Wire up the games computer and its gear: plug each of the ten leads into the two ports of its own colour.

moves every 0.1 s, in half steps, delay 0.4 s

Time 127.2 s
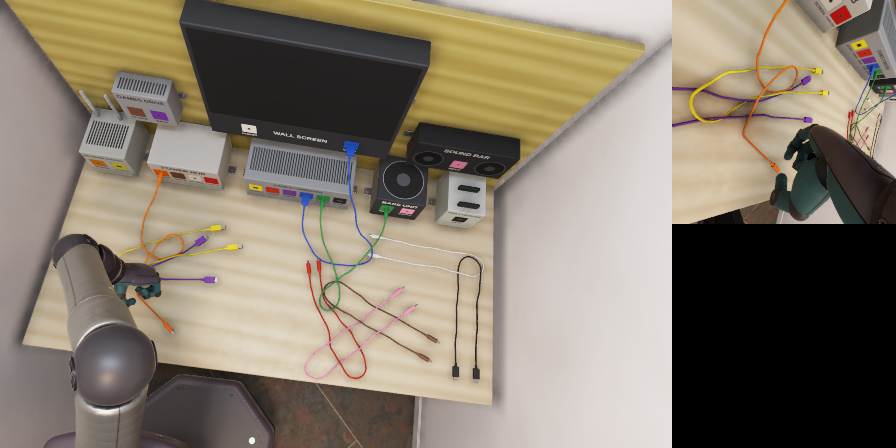C572 R412767285501575434559553561010t517529606i518565608m507543574r490540566l478539559e443656250

R510492479462432558500
R510490483467432561500e560552511
R511490487470432566500e557550507
R512490491475434569500e554550504
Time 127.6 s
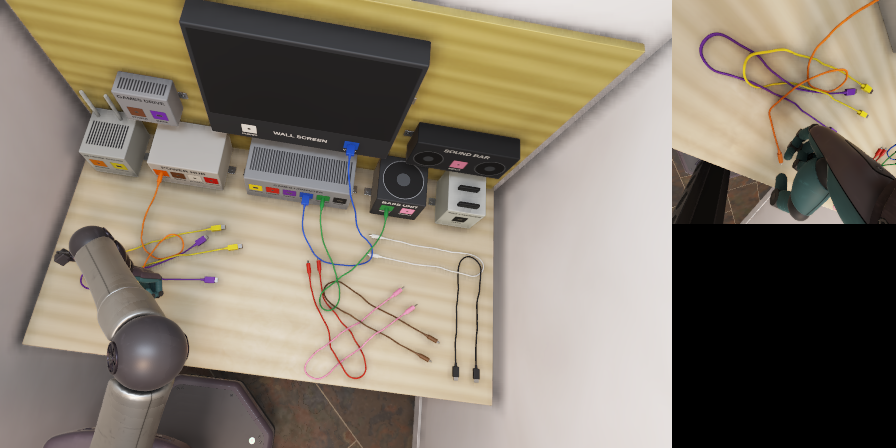C572 R412767280514556418521579558010t517529606i518565608m507543574r490540566l478539559e451663254

R515490494479436570500e554550502
R516490496486438571500e555550497
R516490500490442570500e552550496
R515490503494446569500e550550495
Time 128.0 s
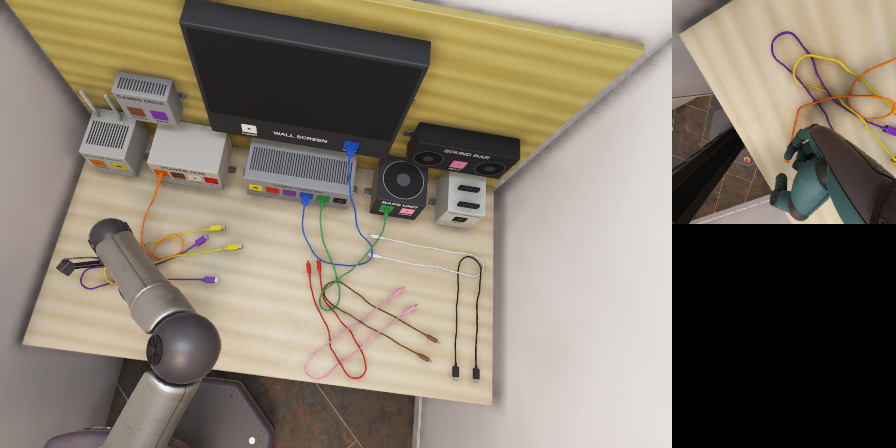C572 R414766277529546416475588540010t517529606i518565608m507543574r490540566l478539559e461671256

R515492505497450568500e548548493
R516492507501454567500e545546490
R516494507504458563500e540542489
R514494507508462560500e538540487
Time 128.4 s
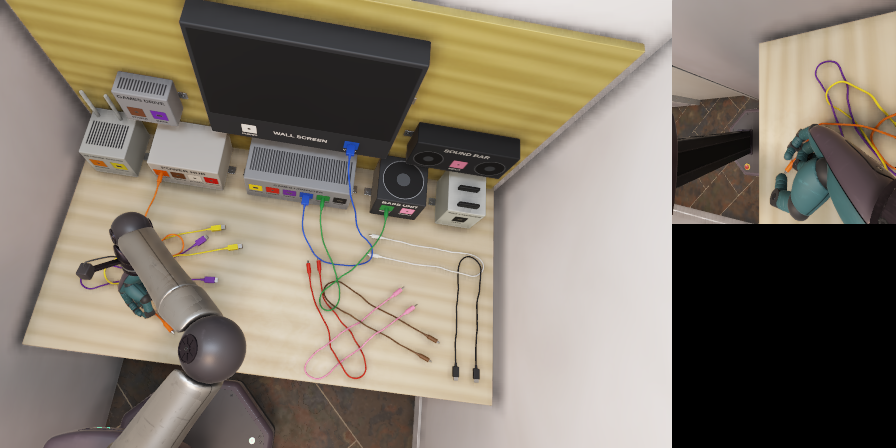C572 R417764277538551423433572515010t517529606i518565608m507543574r490540566l478539559e470679255

R512494507508466554500e534536488
R510494508509470549500e530534489
R510494508510476543500e526530490
R508496506509480539500e522526491
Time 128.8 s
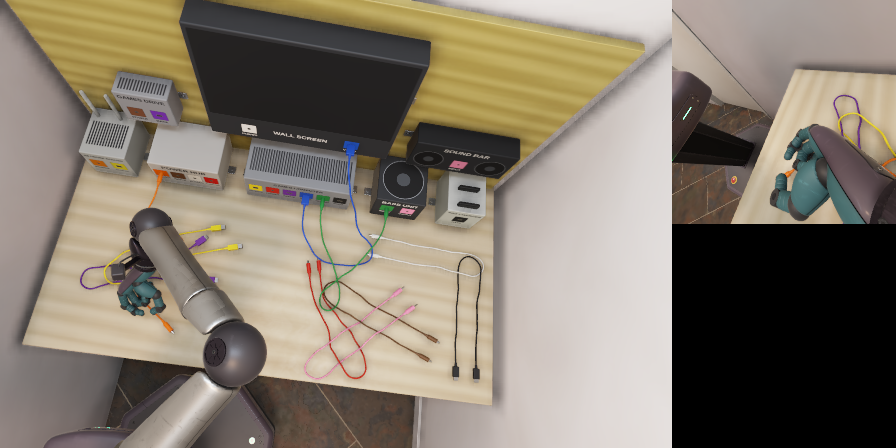C572 R419764278535565433410543494010t517529606i518565608m507543574r490540566l478539559e477686254

R507496504508484533500e517520492
R505496503508486525500
R503496503506490517500
R502498500505494511500
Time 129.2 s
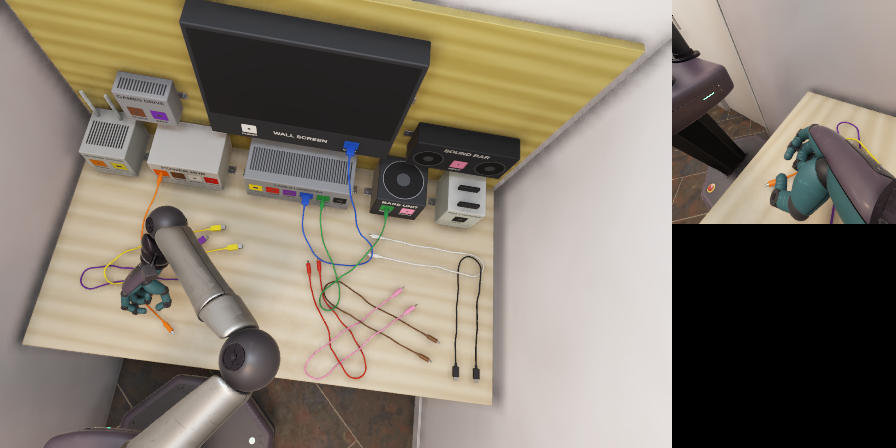C572 R421763280526577442404516478010t517529606i518565608m507543574r490540566l478539559e482691252

hold
R501500498
hold
hold
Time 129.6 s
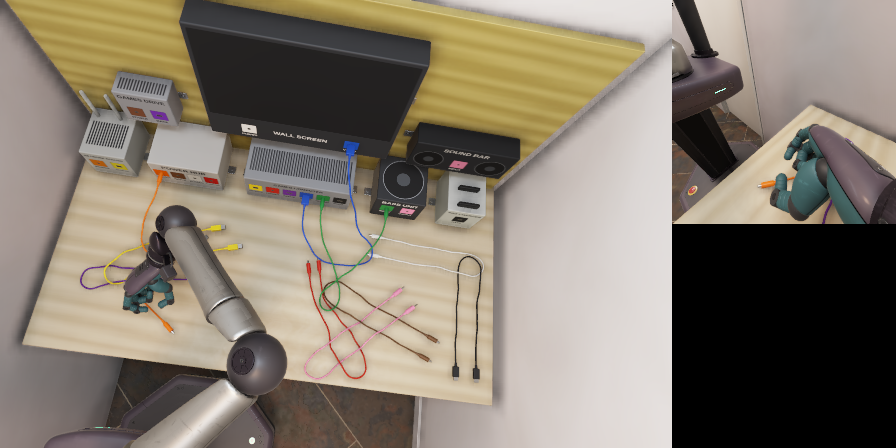C572 R421763281518583447404502471010t517529606i518565608m507543574r490540566l478539559e485694251

R500510498t500501500
R500524498t500505498i500496498m500500499r500500499
R500544498t500503500i500497500m499500500r501500500
R500560500t501505498i501495498m500500499r500500499l501500499
R498568500t500500501i500499501m500500501r500500501l501500500
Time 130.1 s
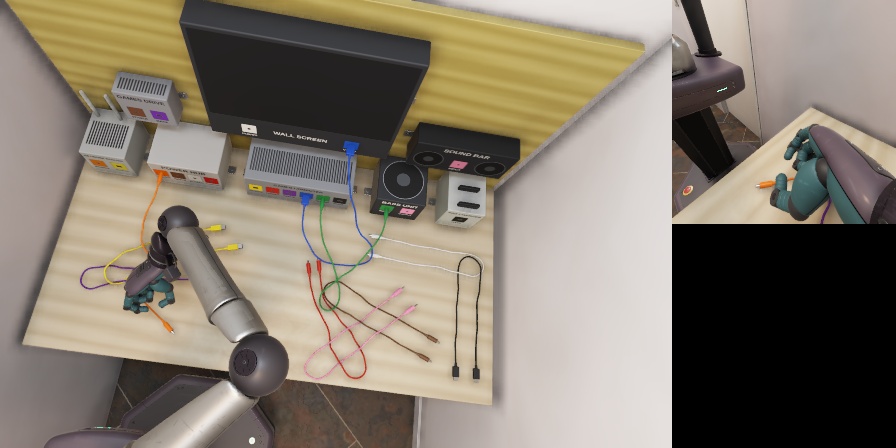C572 R421763281516584448405500470010t517529606i518565608m507543574r490540566l478539559e486695250

R498568499498498500500t500503499i500496499m500500499r500500499l501500499
R498556499t500497501i500501501m500500501r500500501l500500501
R500542498t500498501
R501524498
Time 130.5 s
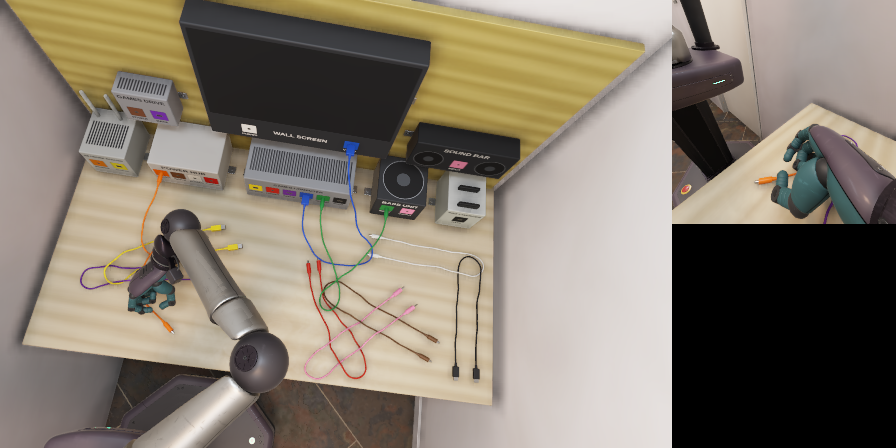C572 R421770281516584448405500470004t518533605i518561606m506543573r490540565l479539559e486697251

hold
R500502498
hold
hold
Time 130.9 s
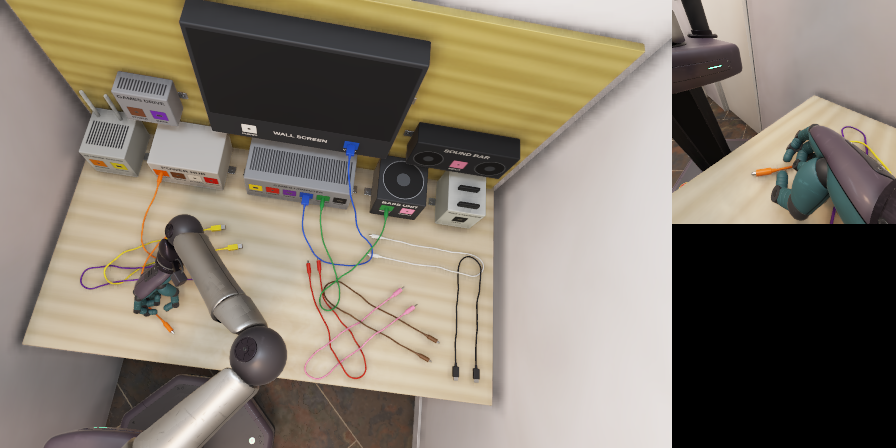C572 R421779281517583447405499469005t518532606i518562607m506543574r490540566l479539560e485703254

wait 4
R501502496501494498500
R500504492502488500500
R501506487500480500500e489506513
R501508485500476500500e487510515
R502510483500472500500e487512515
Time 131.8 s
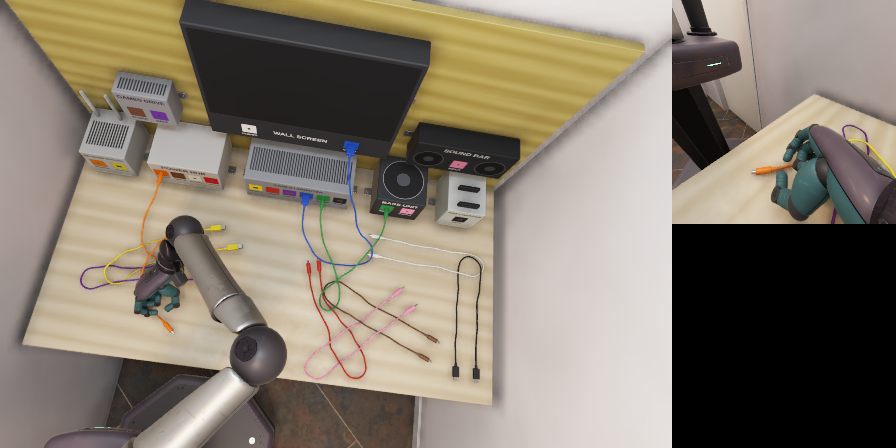C572 R421780281517584448405499469006t518531607i518562607m506543574r490540566l479539560e485704254

R500510484502472500500
R502512481502472500500
R500510482500472500500
R502512481500472500500
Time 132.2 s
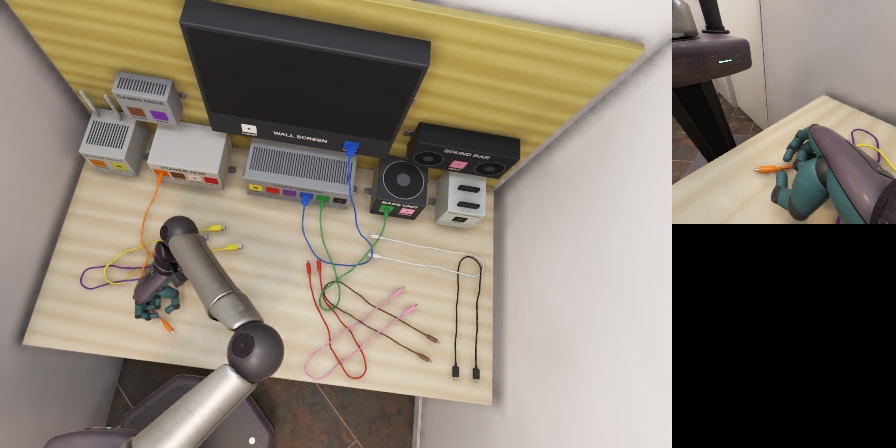C572 R421781280522584450409500459006t518531607i518562607m506543574r490540566l479539560e483704256

R502510481500470500500
R502510481502472500500
R502510483500474500500
R503514485500480500500
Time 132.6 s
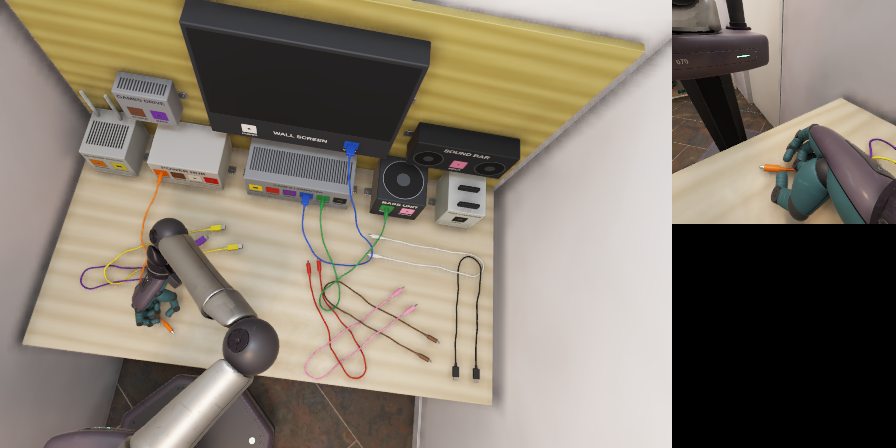C572 R422783277530584454416500446006t518531607i518562607m506543574r490540566l479539560e481705258

R502520489500486500500
R502524491
R503526493
R503518495500498500500
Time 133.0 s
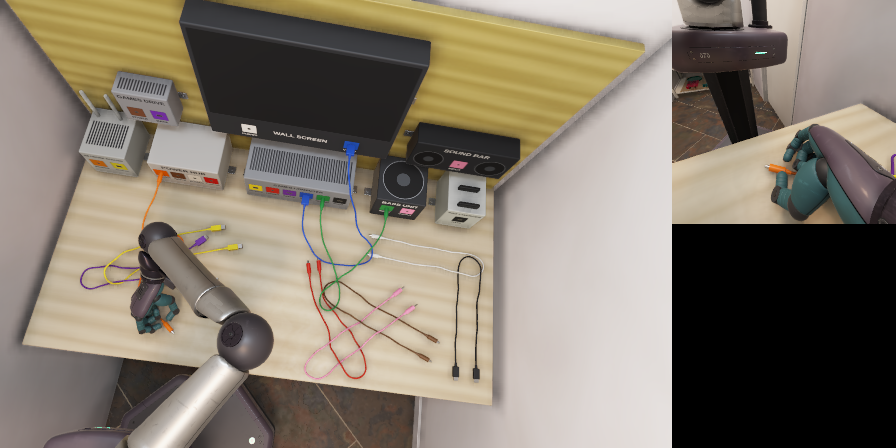C572 R423785275536584460425500434006t518531607i518562607m506543574r490540566l479539560e478705260

hold
hold
Rt500505500i500496501
hold
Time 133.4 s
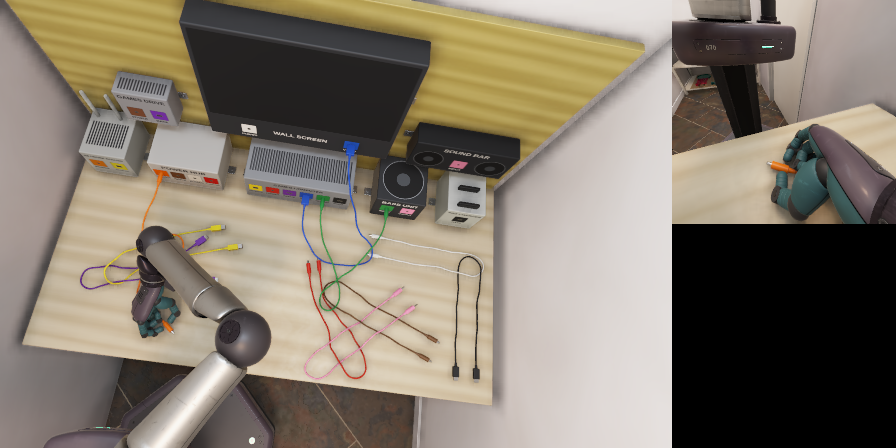C572 R423789274538584461428500430006t518531607i518562607m506543574r490540566l479539560e477707262

R501502498i500495500
Ri501495500
Rt500501498i501496498r500500499
Rt501508494i502490494m500500497r500500497l500500498
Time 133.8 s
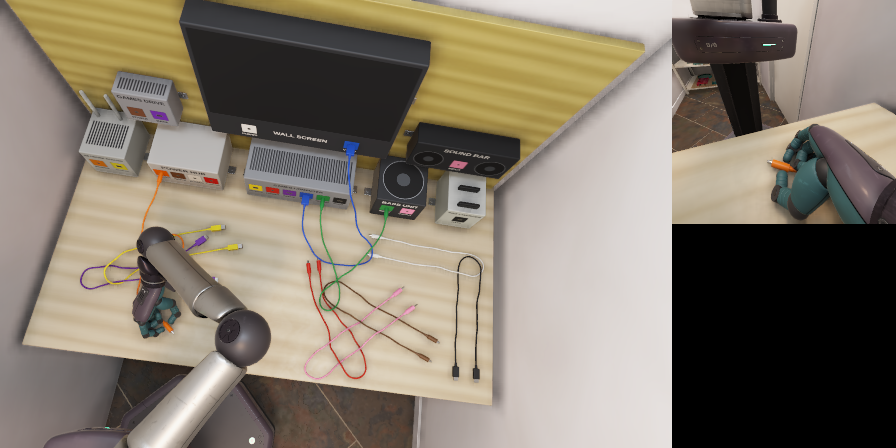C572 R423789274538584462429500430003t518534607i518560608m506543574r490540566l479539560e477707262

Rt502516490i503484489l501500497
Rt502517490i503484489m500500497r500500497
Rm500500497r500500497l501501497
Rt502517490m500500497r500500497
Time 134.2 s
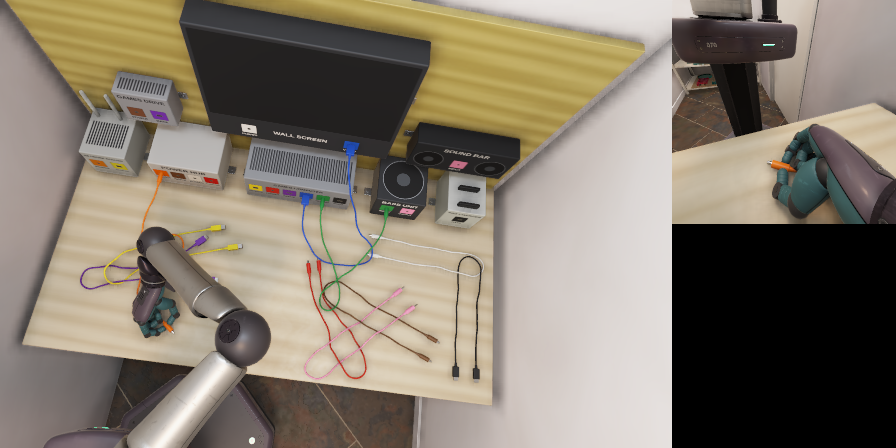C572 R423790274538584462429500430000t518535606i519557608m506543574r490540566l479539560e477707262

Ri503483489m500500497r500500497l500500498
Rm500500497r500500497l500500498
hold
Rm500500497r500501497l500501498
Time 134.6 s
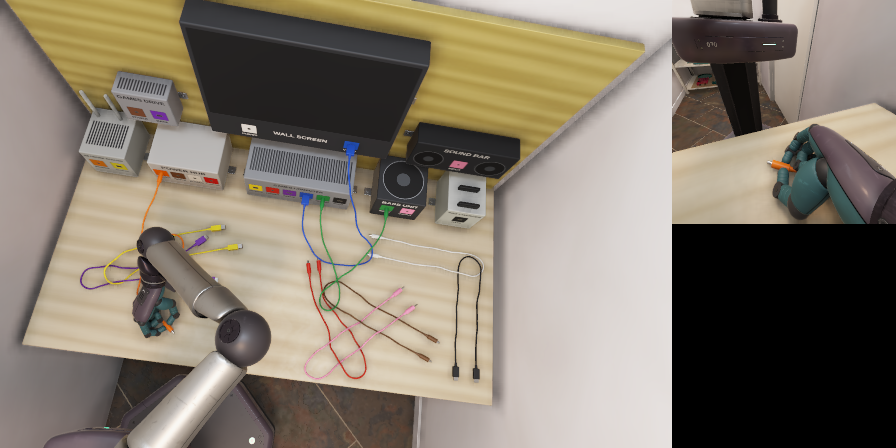C572 R423790274538584462429500430000t518536606i519557607m507543570r490540562l479540556e477707262

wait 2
R501490498m500501498r500501498l500501498
R501476498e505492495
R500456498502504500500t502516491i503484490e511480487
R500438500502510500500t501512494i502488493m500501498r499501499
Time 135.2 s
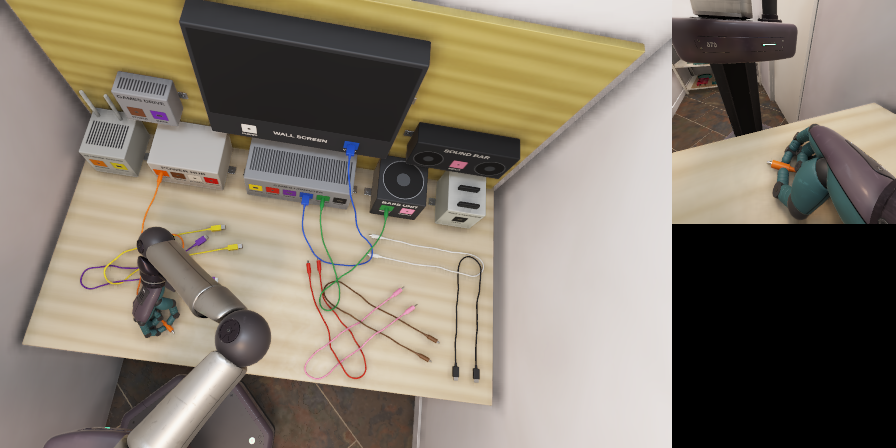C572 R423790274538584462429500430000t518536606i519556608m507543565r490541558l479541552e477707262

R499416504503520497500t500508496i501492495
R497402507503530497500m500501499
R494400512503540495500r500501500
R490414517505546495500t501508496m500500501
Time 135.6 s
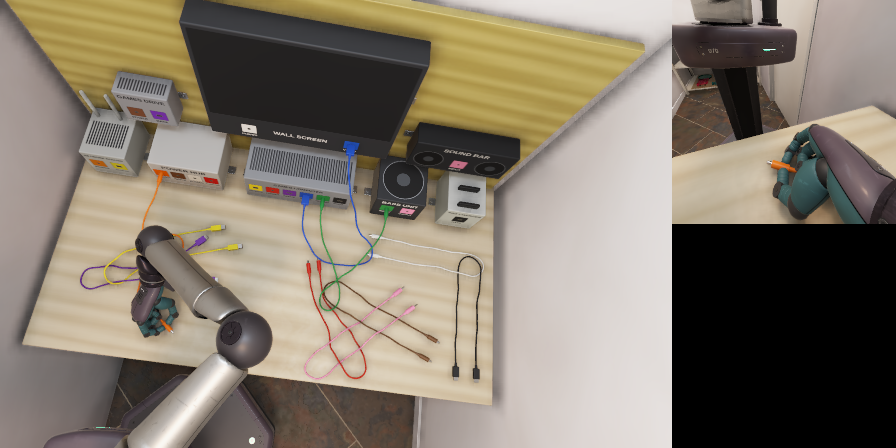C572 R423786274538584462428501430000t518536606i519556608m507545563r490542556l478542551e478706261

R486438526505548495500t501509496i502491495
R481460531505550495500t501508496i502492495e513478476
R479478534504552493500
R477486534503552493500
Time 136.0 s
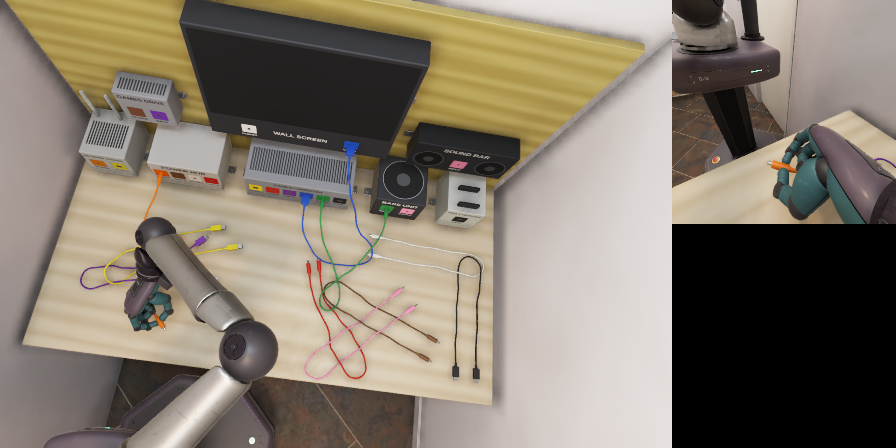C572 R422771275533584457418503443000t518536606i519556608m507546562r490543556l478542551e481697256

R477490534503552493500
R477492534503552493500
R478492536503552493500
R478492536503552493500
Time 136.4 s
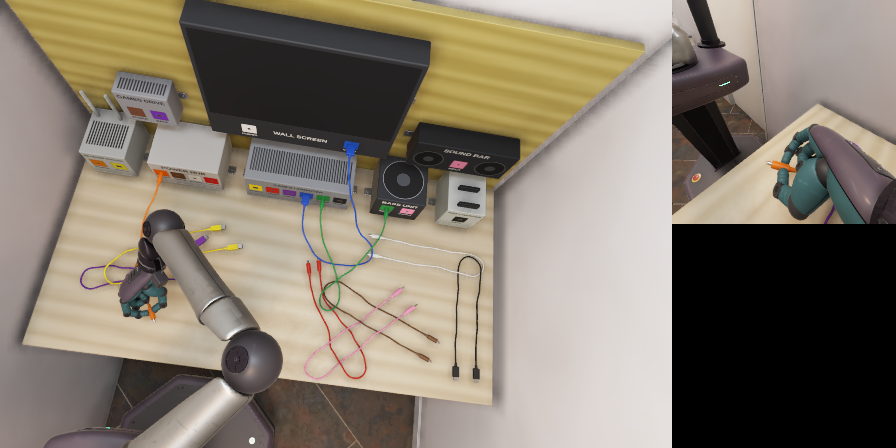C572 R419765280523584452406508468000t518536606i519556608m507545563r490543556l478542551e483691252

R477492534503552493500
R477492534502552491500
R477492534502552491500e499476486
R477492534500550492500
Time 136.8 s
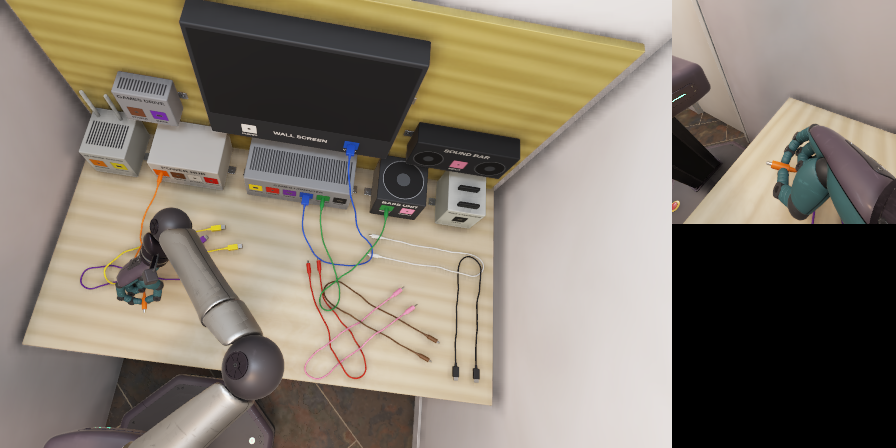C572 R415763286512584448401512496000t518536606i519556608m507545563r490543556l478542551e484689249

R477490534500550492500
R477490534498552492500
R477490532498552492500
R477492532498552492500
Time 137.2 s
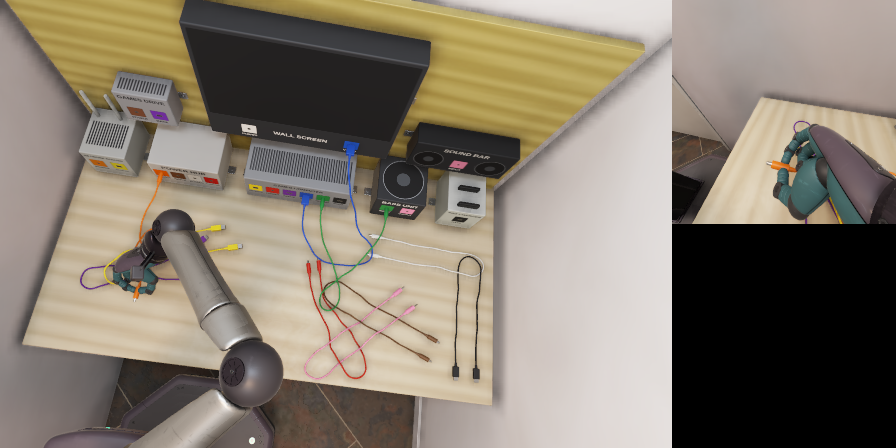C572 R411762291501584446404516524000t518536606i519556608m507545563r490543556l478542551e483684247

R477492532499552494500
R475492535499552494500
R477492532497552495500
R477490534496552493500
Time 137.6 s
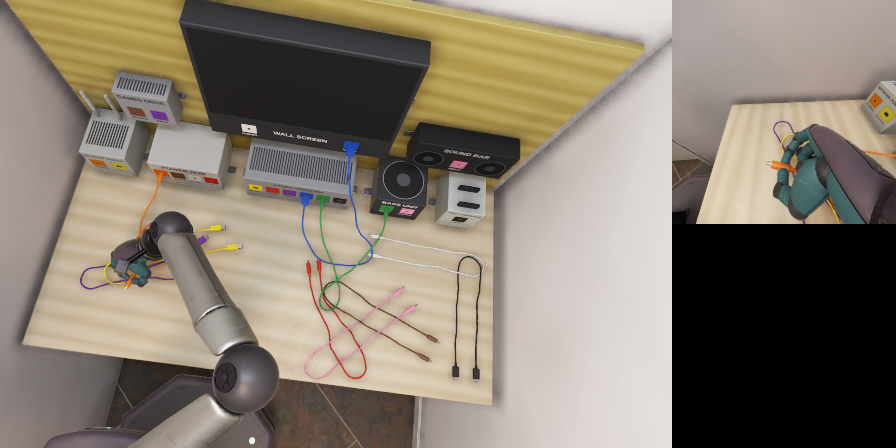C572 R407761297489584447416521550000t518536606i519556608m507545563r490543556l478542551e482680245

R477492532494552493500
R477494532494550493500
R477496532495552495500
R477496532495550495500
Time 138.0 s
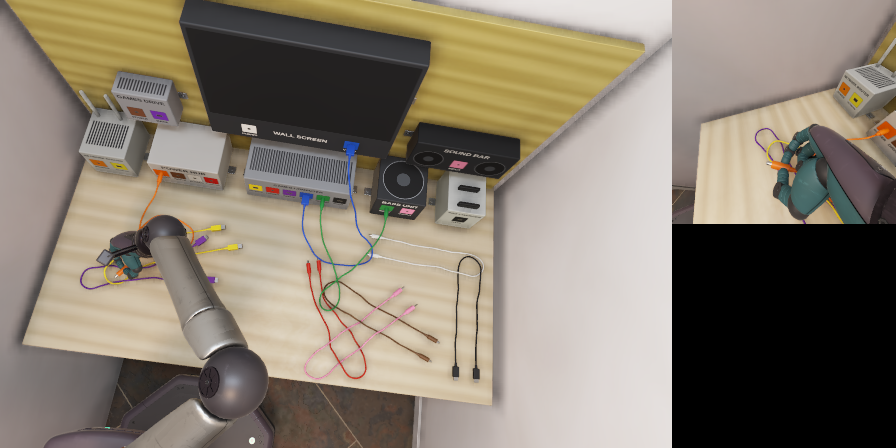C572 R402760303477584450434525571000t518536606i519556608m507545563r490543556l478542551e478673244

R477498532495552495500
R477498532495552495500
R477500532495552497500
R477502532493550497500
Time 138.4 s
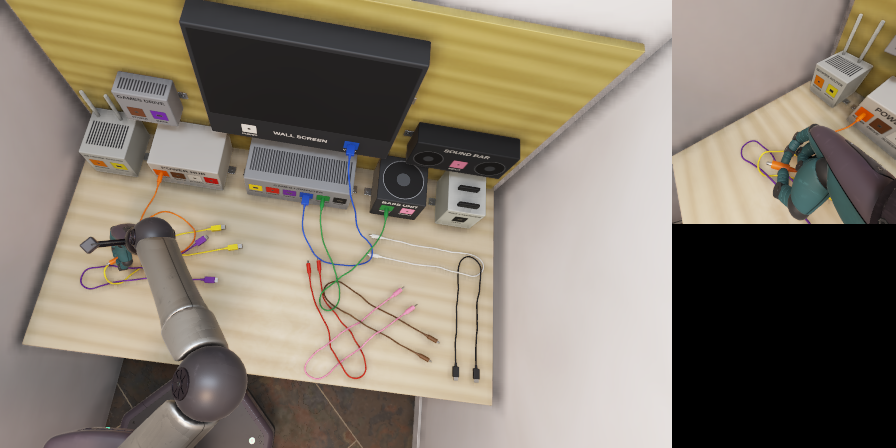C572 R398759309467583455458529586000t518536606i519556608m507545563r490543556l478542551e471666244

R477504532493550497500
R477506532493550497500
R476508530493550497500
R476508530494550499500
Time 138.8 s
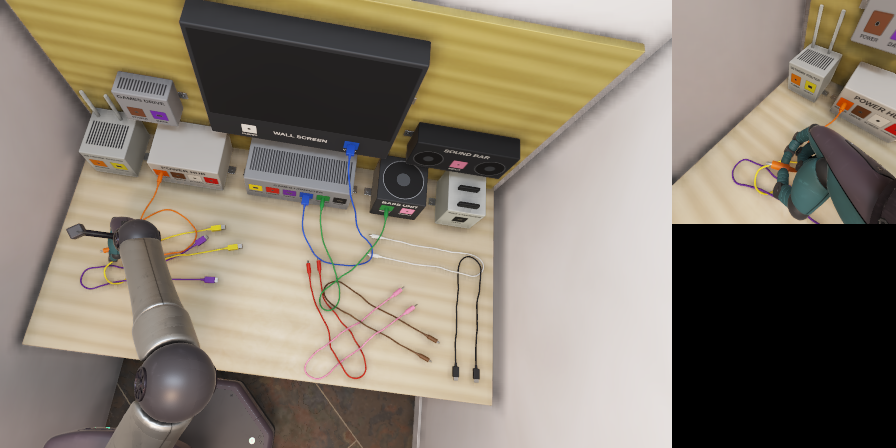C572 R394759314457582463484533593000t518536606i519556608m507545563r490543556l478542551e461659244

R476510530494550499500
R476510530494552499500
R476510530492552500500e414492512
R474508531492550502500t502508496i500492496e416496511
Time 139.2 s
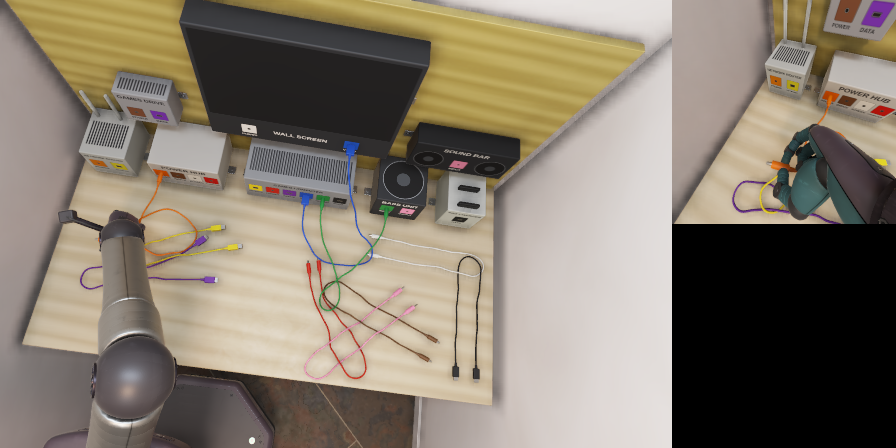C572 R390760320449582473510537592000t518536606i519556608m507545563r490543556l478542551e449654246

R474510531492550502500e416500511
R474512531495550503500i501492496
R474512531495552503500
R476510530495552503500
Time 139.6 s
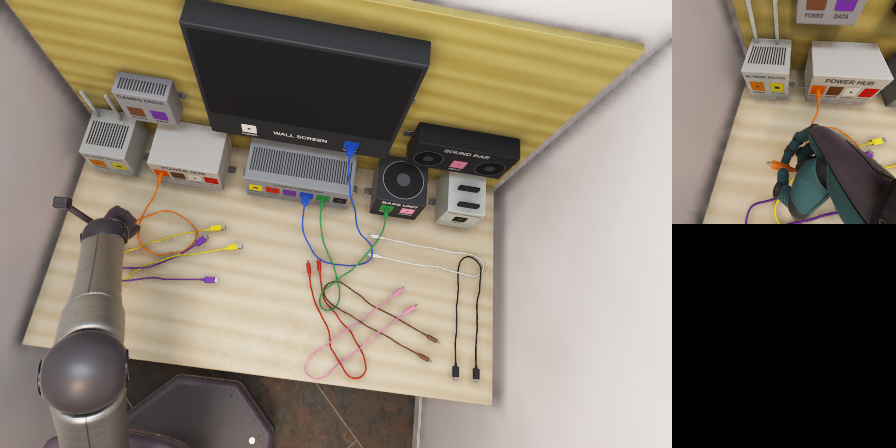C572 R385762326443581485535541584000t518536606i519556608m507545563r490543556l478542551e435652247

R476510530495552503500
R476510530495550503500
R474510531495550505500
R474510531495550505500
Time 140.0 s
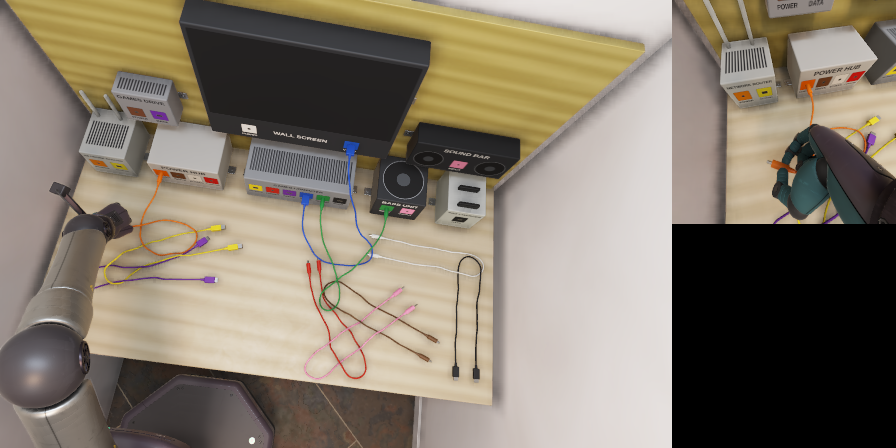C572 R381764331439579498556545569000t519536606i519556608m507545563r490543556l478542551e422652249

R474510531495550505500
R472512529495552505500
R472510529496552507500
R472510529497550507500
